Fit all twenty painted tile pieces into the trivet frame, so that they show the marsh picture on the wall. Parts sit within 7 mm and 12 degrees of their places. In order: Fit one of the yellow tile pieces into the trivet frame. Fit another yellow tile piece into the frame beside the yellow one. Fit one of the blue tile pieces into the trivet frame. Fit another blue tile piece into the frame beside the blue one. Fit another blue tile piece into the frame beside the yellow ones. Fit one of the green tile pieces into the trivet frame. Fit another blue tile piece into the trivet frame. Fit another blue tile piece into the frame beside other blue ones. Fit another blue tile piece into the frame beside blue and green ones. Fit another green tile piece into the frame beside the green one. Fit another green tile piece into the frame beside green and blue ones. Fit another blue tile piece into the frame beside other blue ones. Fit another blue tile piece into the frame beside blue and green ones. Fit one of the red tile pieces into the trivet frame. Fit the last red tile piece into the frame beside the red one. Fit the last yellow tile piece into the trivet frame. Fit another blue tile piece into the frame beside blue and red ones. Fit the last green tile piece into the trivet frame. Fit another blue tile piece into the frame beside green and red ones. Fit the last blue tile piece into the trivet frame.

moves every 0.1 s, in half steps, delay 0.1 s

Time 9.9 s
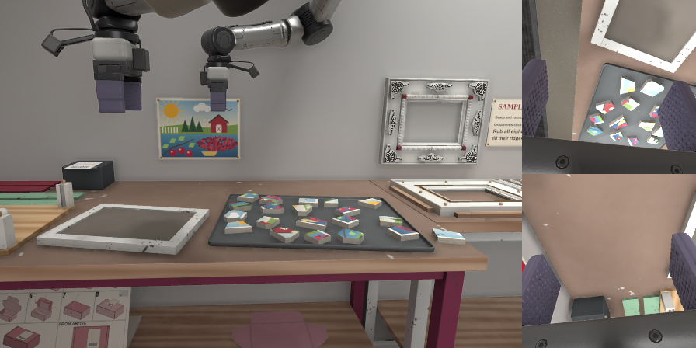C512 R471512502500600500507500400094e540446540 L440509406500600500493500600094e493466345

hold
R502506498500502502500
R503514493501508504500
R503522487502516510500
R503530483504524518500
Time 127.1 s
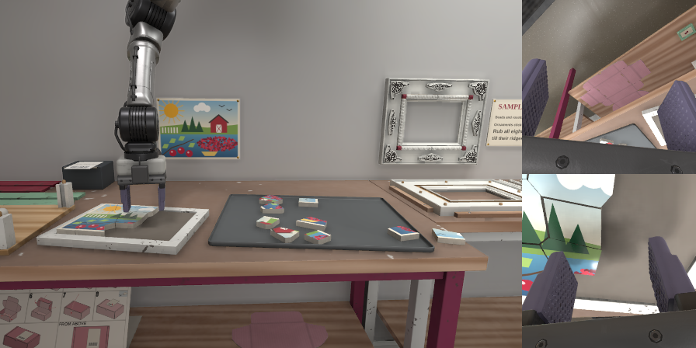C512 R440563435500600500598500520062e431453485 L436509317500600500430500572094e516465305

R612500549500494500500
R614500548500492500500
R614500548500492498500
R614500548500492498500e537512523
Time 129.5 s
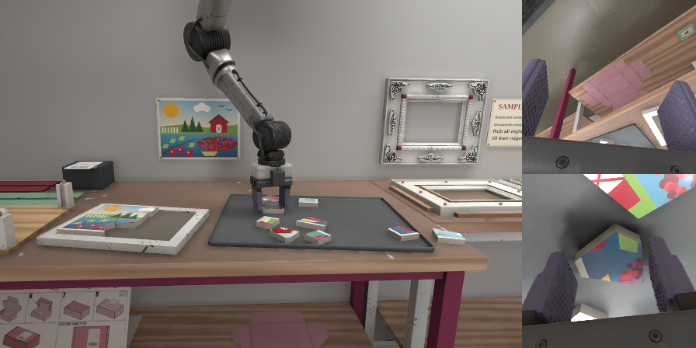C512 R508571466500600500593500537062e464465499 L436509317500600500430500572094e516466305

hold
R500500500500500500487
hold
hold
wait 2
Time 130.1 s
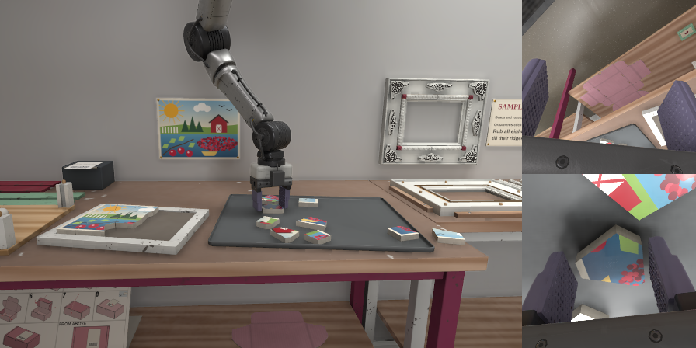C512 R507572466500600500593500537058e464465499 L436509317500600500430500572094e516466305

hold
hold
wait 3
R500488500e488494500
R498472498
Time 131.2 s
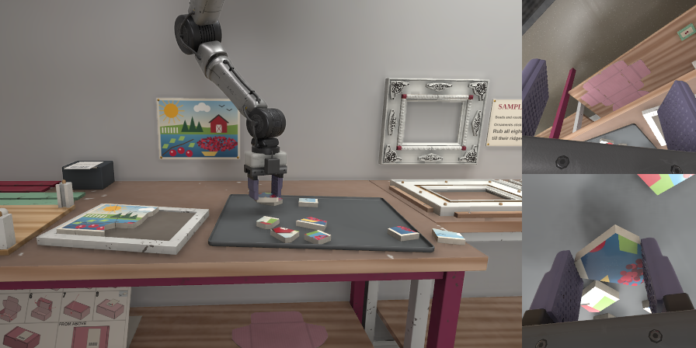C512 R502563463500600500591500542051e458460500 L436509317500600500430500572094e516466305

R399494443500466500500
R394498440500462500500
R393500438500460500500
R395500438500460500500
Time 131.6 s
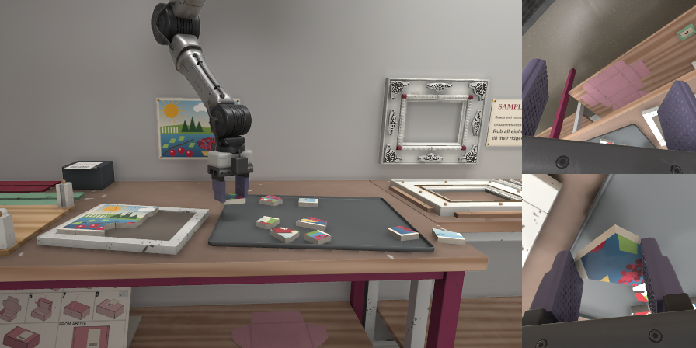C512 R480561450500600500577500564051e445457494 L436509317500600500430500572094e516466305

R396500440500460500500
R394500440500460500500
R392500438500460500500
R394500440500460500500e454490452
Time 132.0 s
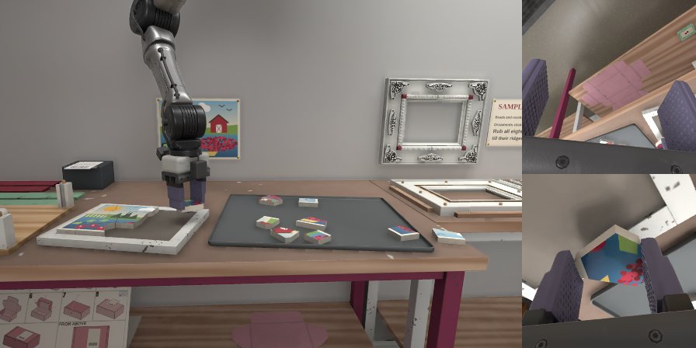C512 R457561436500600500554500584051e433455486 L436509317500600500430500572094e516466305

R398500441500460500500
R405500444500462500500
R419502453500464500500
R435506462500468500500
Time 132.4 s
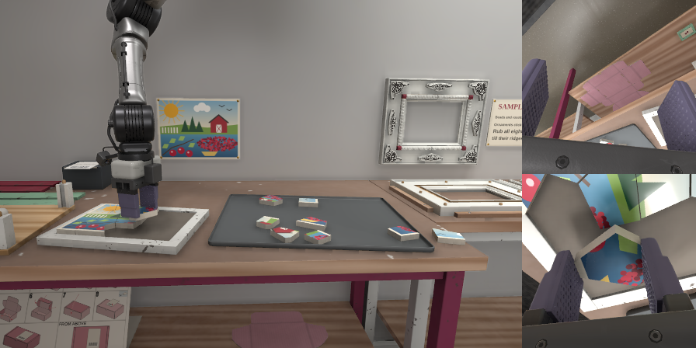C512 R436562424500600500528500596051e424453476 L436509317500600500430500572094e516466305

R458514476500478500500
R479518486500488500500
R491512498500494502500
hold
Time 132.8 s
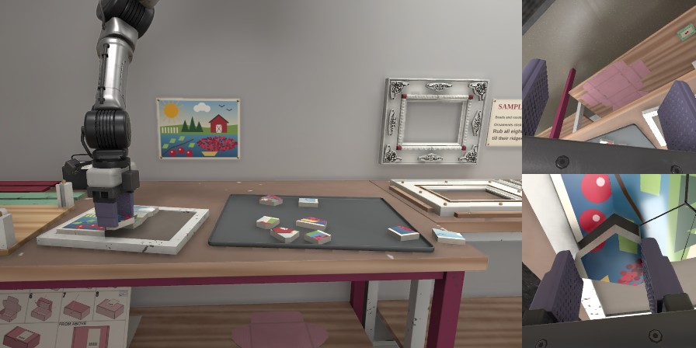C512 R428565419500600500513500599051e421454469 L436509317500600500430500572094e516466305

hold
hold
R500504500
R500508500
R500510500
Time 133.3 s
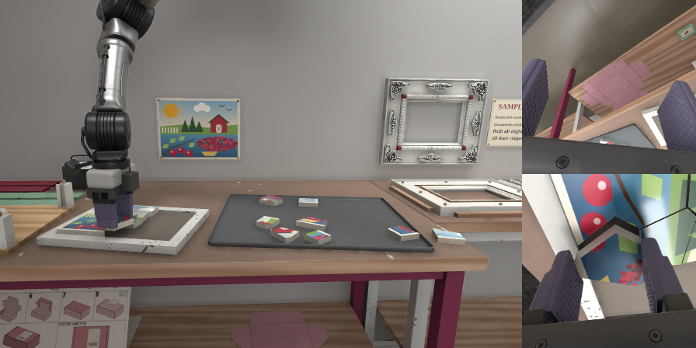C512 R427565419500600500513500599051e422455469 L436509317500600500430500572094e516466305

R498510500
R496510501
R496506501
R498504500500500498500
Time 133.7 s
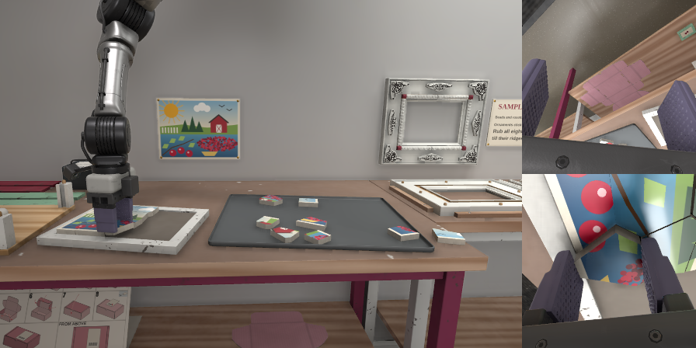C512 R427567419499600500513500599051e422456468 L436509317500600500430500572094e516466305

hold
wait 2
R500500500500500500505
hold
hold
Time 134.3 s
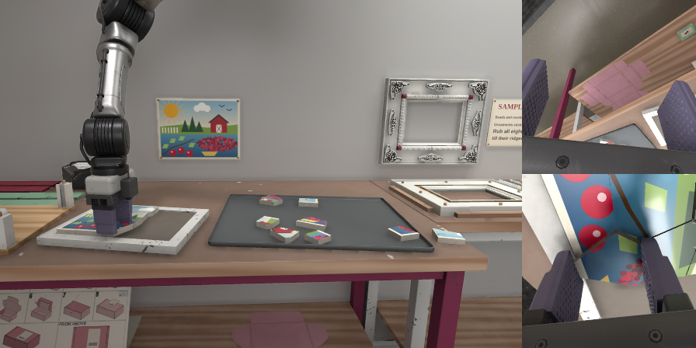C512 R427568419500600500513500599051e422456468 L436509317500600500430500572094e516466305

hold
hold
hold
R504484501
R516472501500500500504
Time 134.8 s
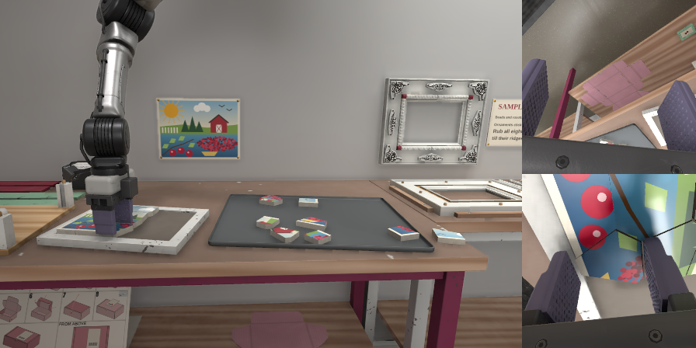C512 R427568419500600500513500599056e422456468 L436509317500600500430500572094e516466305

R541474502
R572482502500502500500
R600492502500504500500
R616498501500506500500
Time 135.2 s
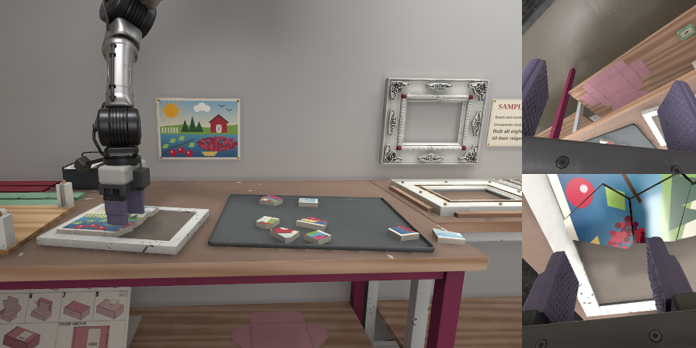C512 R436563419500600500513500599060e423455471 L436509317500600500430500572094e516466305

R625500501500508500500
R627500501500510500500
R627500503500510500500
R627500503500508500500
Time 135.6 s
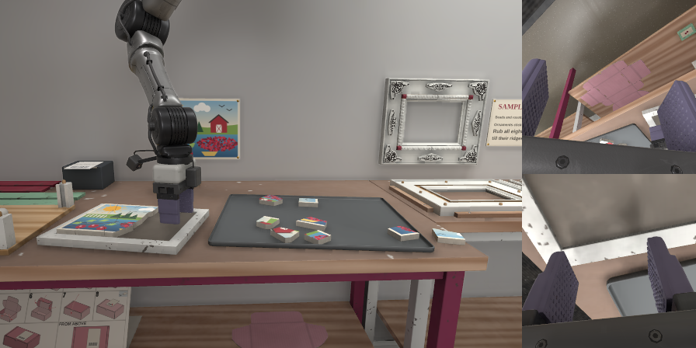C512 R462562420500600500519500598060e431463473 L436509317500600500430500572094e516466305

R627500503500508500500
R627502503500510500500e560554492
R629502502500510498500
R627500501500510500500
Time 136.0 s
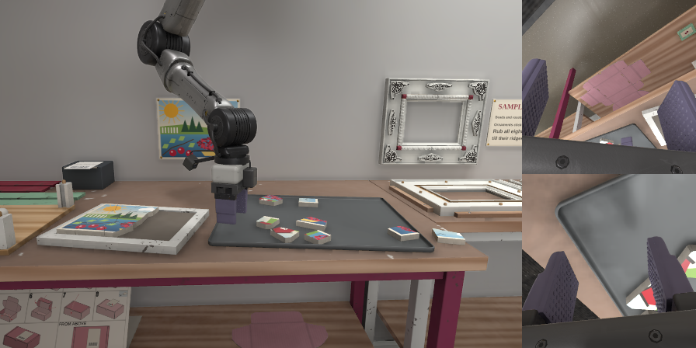C512 R490562421500600500526500596060e443474473 L436509317500600500430500572094e516466305

R627500503500510500500
R627500503500508500500
R627500503500508500500
R627500501500510500500
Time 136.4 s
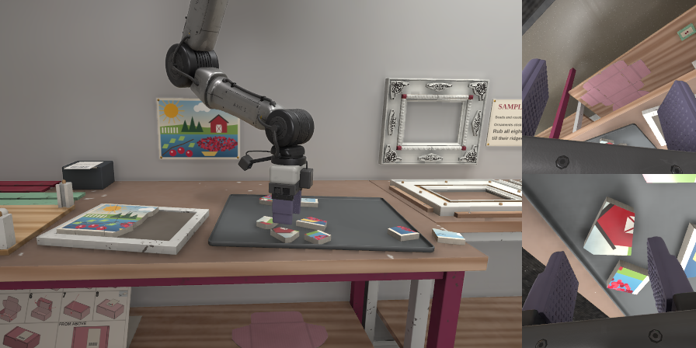C512 R518562422500600500533500594060e461485472 L436509317500600500430500572094e516466305

R627500503500510500500
R625498503500508500500
R625498503500508498500e598518480
R627500501500510498500e601512475
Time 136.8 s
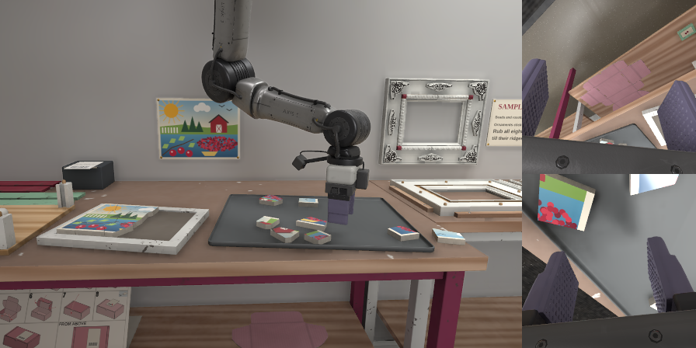C512 R546562422499600500540500592060e484492469 L436509317500600500430500572094e516466305

R627500501500510500500e607506476
R625500503500510500500e609498476
R623500503500510500500e607492472
R617500503500508500500
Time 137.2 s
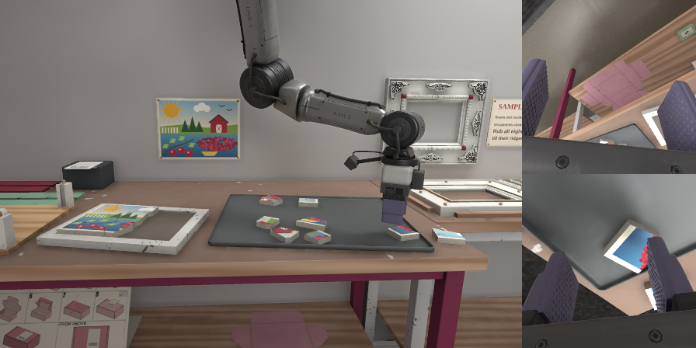C512 R574563423500600500547500588060e507493464 L436509317500600500430500572094e516466305

R600506500500508498500
R580516500502508498500
R547526501
R520526500500502500500
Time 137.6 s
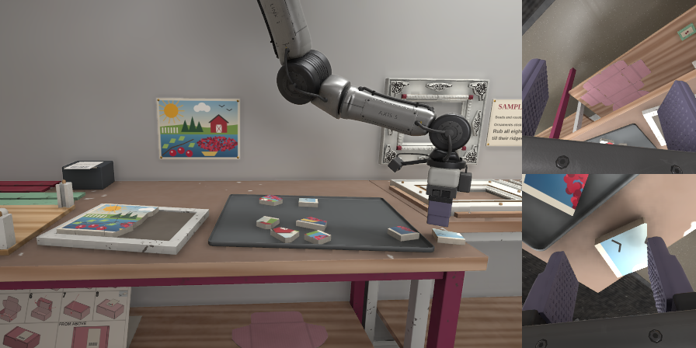C512 R596564423500600500552500585060e527490457 L436509317500600500430500572094e516466305

R502518502
hold
hold
hold
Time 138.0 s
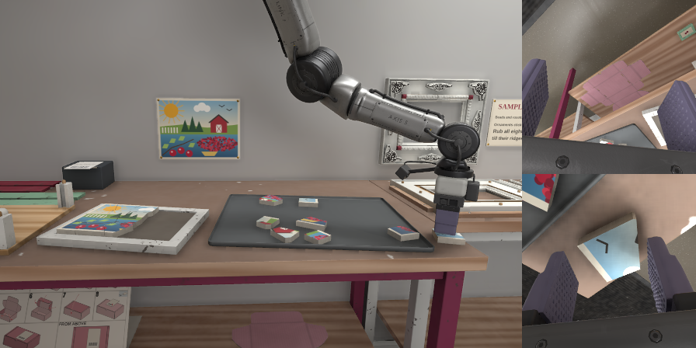C512 R599568423500600500553500585060e530489455 L436509317500600500430500572094e516466305

R500508500
R498516500
R498520500
R500518500
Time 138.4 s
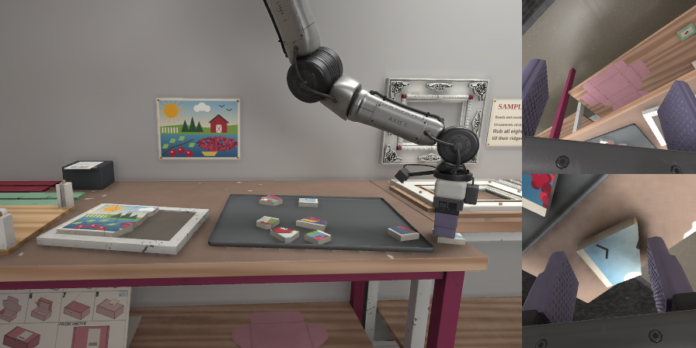C512 R598570424500600500553500585060e531489454 L436509317500600500430500572094e516466305

hold
R500502500
hold
R500500500500500500487
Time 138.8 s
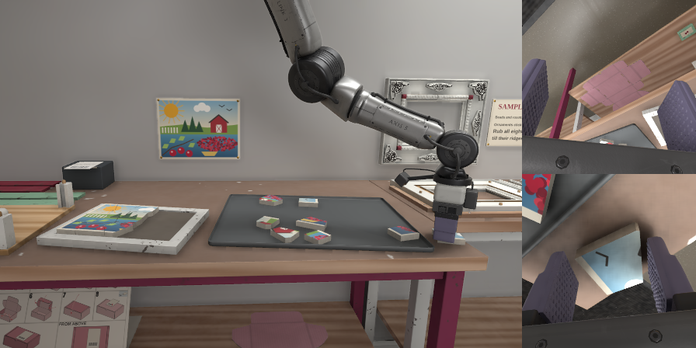C512 R598572424500600500553500585060e531489453 L436509317500600500430500572094e516466305

R500500500
hold
hold
hold
hold
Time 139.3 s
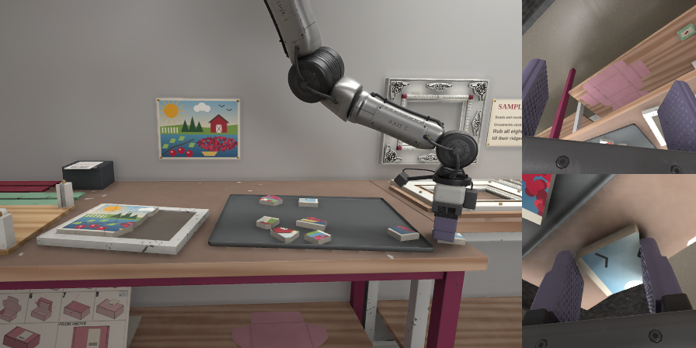C512 R598572424500600500553500585050e531489453 L436509317500600500430500572094e516466305

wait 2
R500490500
R498476500
R490462502500506500500
R476454503500516500500
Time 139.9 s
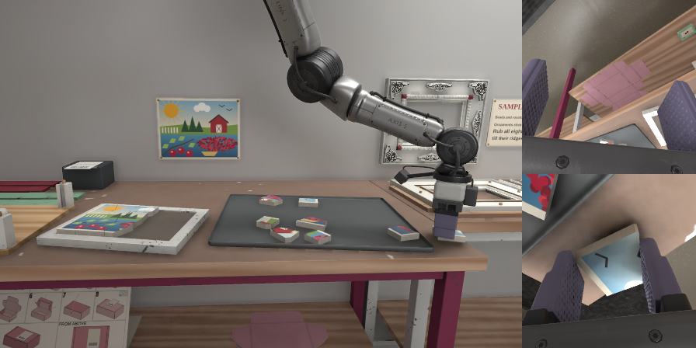C512 R598570424500600500553500585050e530489454 L436509317500600500430500572094e516466305

R447462511500528500500
R422476516500540500500e436502558
R402490518500552500500e427498562
R393498516500560500500e430492565
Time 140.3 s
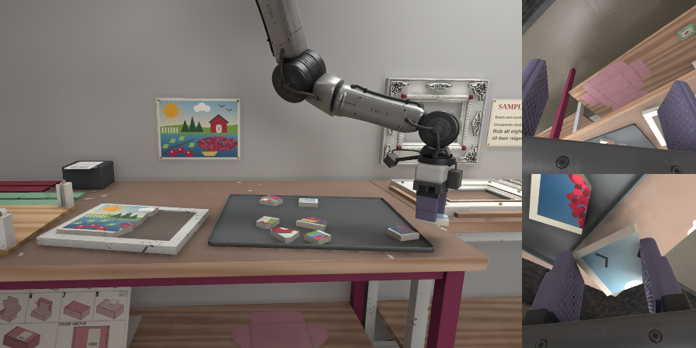C512 R588562426500600500569500572050e521489465 L436509317500600500430500572094e516466305

R390500520500562502500
R392500520500560502500
R392500520500560500500
R389502518498562500500
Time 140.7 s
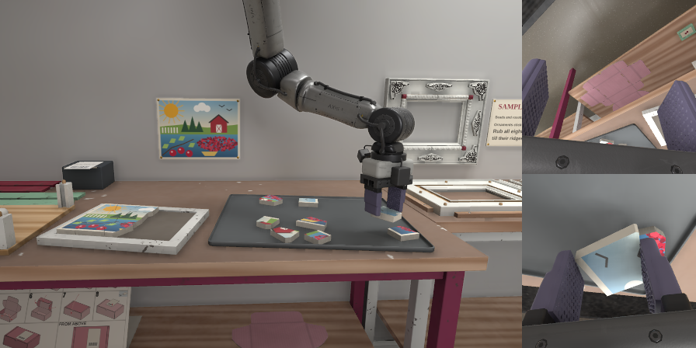C512 R564561429500600500594500534050e506486479 L436509317500600500430500572094e516466305

R390502520498562502500
R392500520500560500500e444470544
R391500518500560500500e443468540
R389500518500560502500e448466537
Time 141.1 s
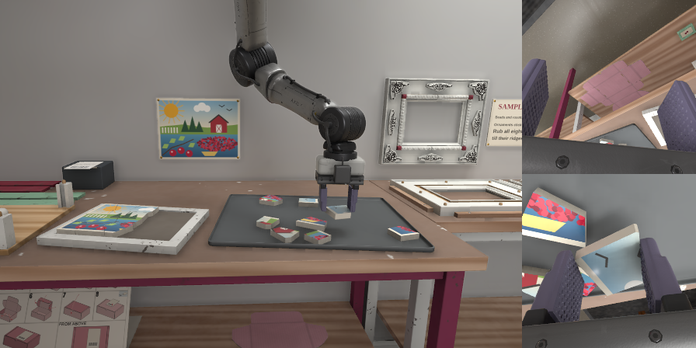C512 R540561433501600500599499488050e493480491 L436509317500600500430500572094e516466305

R392500520500560500500
R392500520500560500500
R392500520500560500500
R392500520500562502500
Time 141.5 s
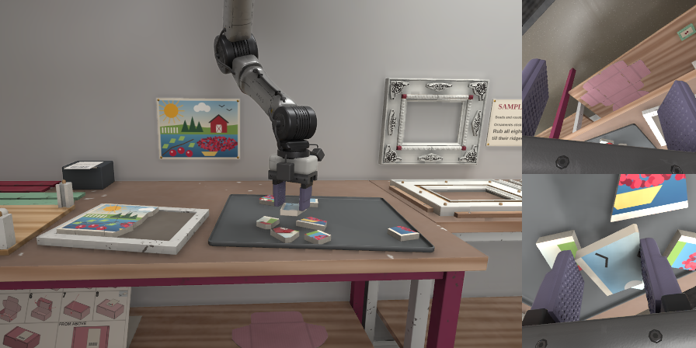C512 R515561437500600500583500445050e482472498 L436509317500600500430500572094e516466305

R389500518500562502500
R389500518500560500500e456470515
R391500518500560500500e456470513
R392500520500560502500
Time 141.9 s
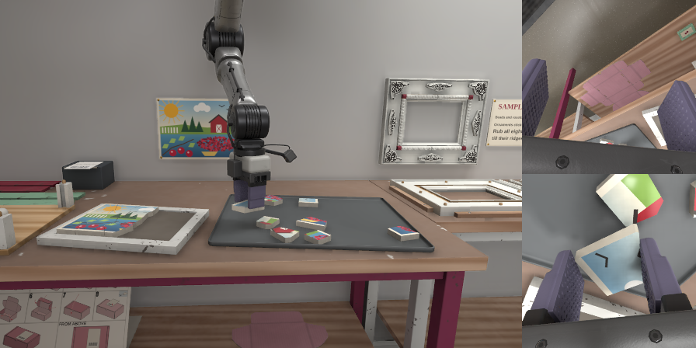C512 R491561441500600500549500413050e473465503 L436509317500600500430500572094e516466305

R392500520500560502500
R392500520500560500500
R397500517500560500500
R407502517500558502500
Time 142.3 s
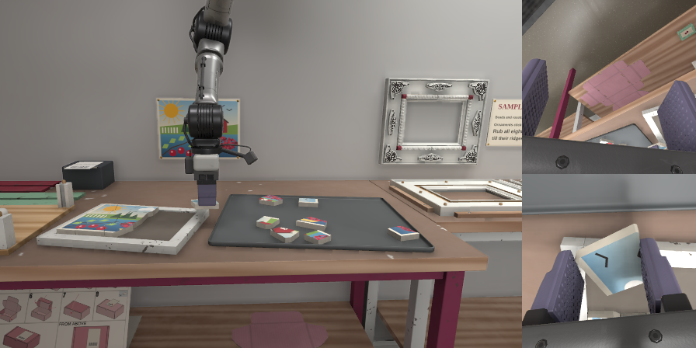C512 R467561445500600500505500400050e466459505 L436509317500600500430500572094e516466305

R423504514500554502500
R439508510498546500500e491502496
R460512506498534500500
R478514504500520500500
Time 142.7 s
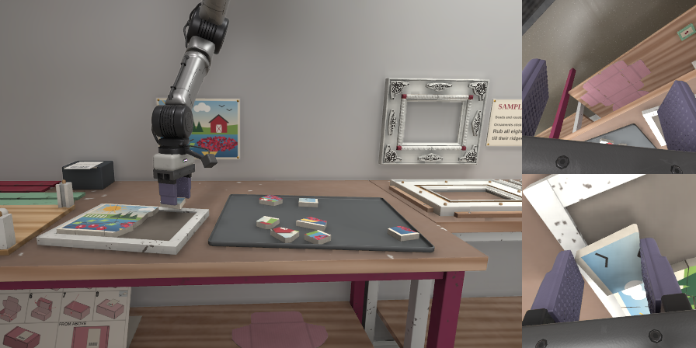C512 R450562448500600500465500406050e464458505 L436509317500600500430500572094e516466305

R494512501500508500500
R498504500
hold
hold
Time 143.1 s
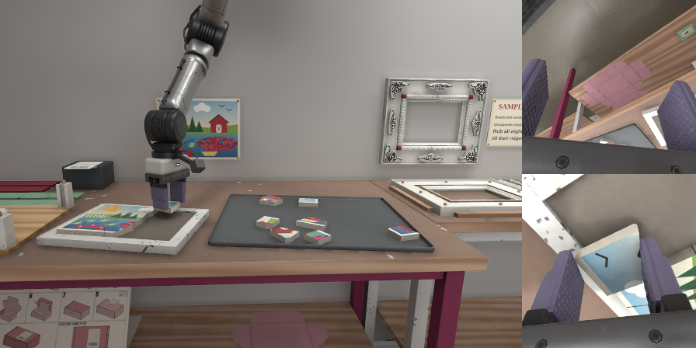C512 R447565449500600499456499410050e464460504 L436509317500600500430500572094e516466305

R500504500
R500510500502500500500
R500512500
R500512500
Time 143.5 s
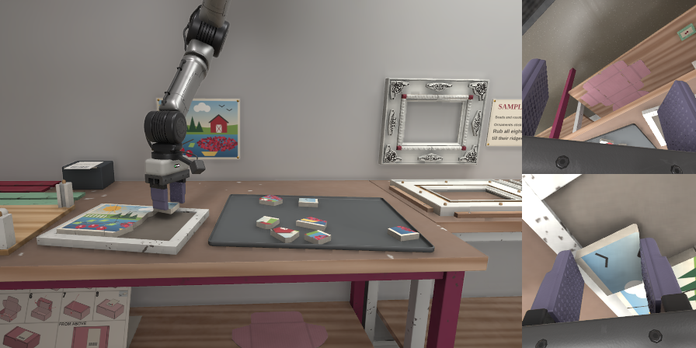C512 R447566449500600500456500410050e464461503 L436509317500600500430500572094e516466305

R498512500
R498510500
R500506498
R500502500
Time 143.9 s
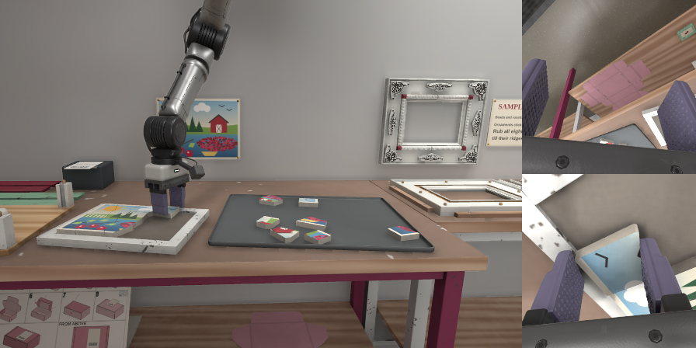C512 R447568449500600500456500410050e465463502 L436509317500600500430500572094e516466305

hold
hold
R500500500500500500505
hold
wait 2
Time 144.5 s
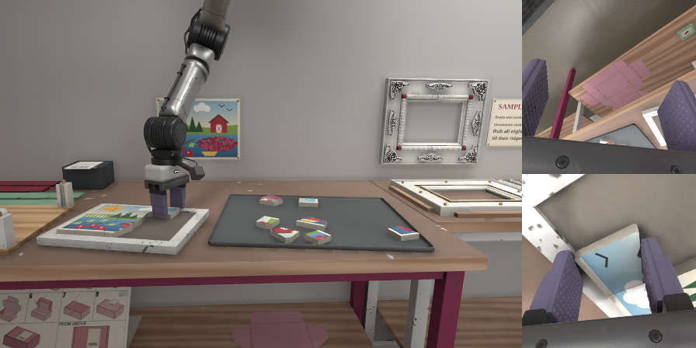C512 R447568449500600500456500410055e465463502 L436509317500600500430500572094e516466305

hold
hold
R504486499
R511472496500500500511
R534470487500494500500
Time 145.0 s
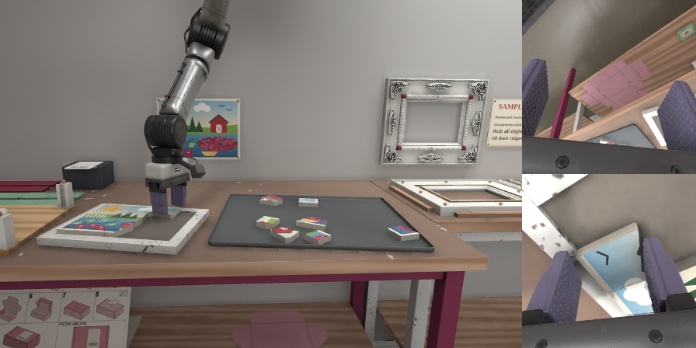C512 R447566449500600500456500410055e465462502 L436509317500600500430500572094e516466305

R562480475500486500500
R590490463500474500500
R606496458500462500500e535522493
R613500454500450500500e534528487
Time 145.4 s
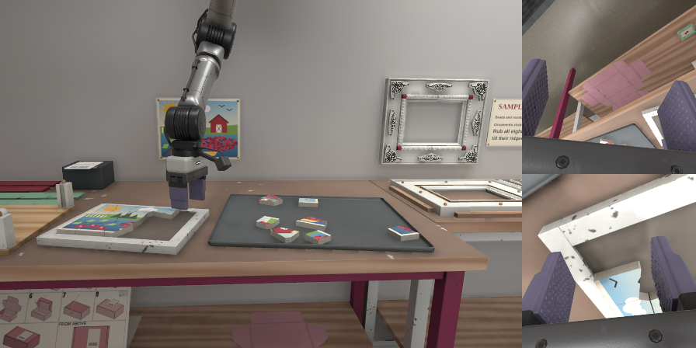C512 R463562443500600500470500405066e470462504 L436509317500600500430500572094e516466305

R613500452500444500500e535534481
R617500452500444500500e538536476
R617500454500442498500
R613500454500442498500
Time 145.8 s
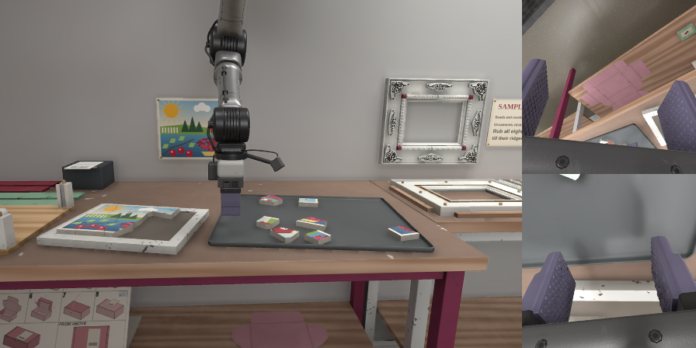C512 R488562433499600500511500401066e478469500 L436509317500600500430500572094e516466305

R606502458500444500500
R590508463500450500500
R571512469500456500500
R543520481500468500500
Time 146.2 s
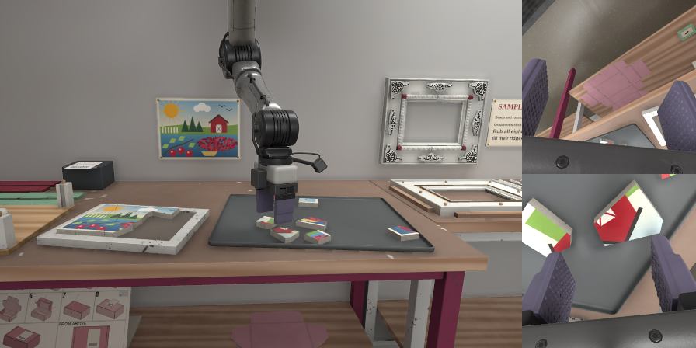C512 R510564424499600500550500413066e487477493 L436509317500600500430500572094e516466305

R521524492500482498500
R506516499500492498500
hold
hold
